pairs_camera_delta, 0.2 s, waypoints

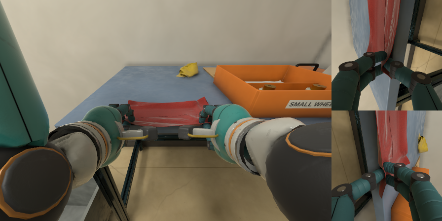R 102 28 302, 0 -7 100, -1 -100 -7, 0, tips 0 -12 143, 12 1 146, -12 2 146. L -96 30 298, 0 -8 100, 2 100 8, 0, tips 0 3 146, 12 -8 148, -12 -7 146. Base. Head 0 32. Camera 200, 0 -85 -53

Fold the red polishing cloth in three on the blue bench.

R: position x=+0 y=-3 z=-1 rotation rx=-0.9 ry=+0.3 rz=+0.2 thumb thumb_x=+0 thumb_y=+10 thumb_z=-5 index index_x=+0 index_y=-12 index_z=-6 middle middle_x=+0 middle_y=-11 middle_z=-6 | L: position x=-1 y=-3 z=-1 rotation rx=-0.7 ry=+0.0 rz=+0.0 thumb thumb_x=+0 thumb_y=-15 thumb_z=-9 index index_x=+0 index_y=+16 index_z=-7 middle middle_x=+0 middle_y=+11 middle_z=-5 | base forward=+0 left=+0 turn_left=+0.0 | head pan=+0.1 tilt=+0.0
